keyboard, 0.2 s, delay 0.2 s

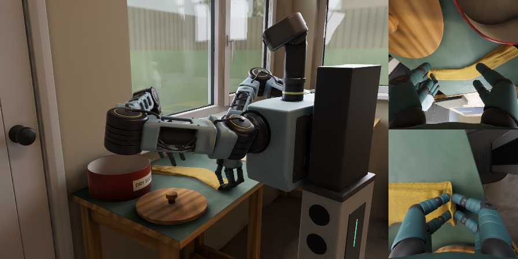R 117 453 1022, -4 100 7, 48 8 -87, 0, tips 19 -11 126, 19 5 124, -19 9 126, -19 -9 126. L -81 345 1036, 33 93 18, -49 1 87, 81, tips 19 48 131, 19 -48 131, -19 -48 131, -19 48 131. Base. Camera 466, 0 24 97, 100 1 0

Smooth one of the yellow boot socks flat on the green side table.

R> a6 r11 w11 k5 l3 x1 thumb 0 1 0 index 0 -1 0 middle 0 -2 0
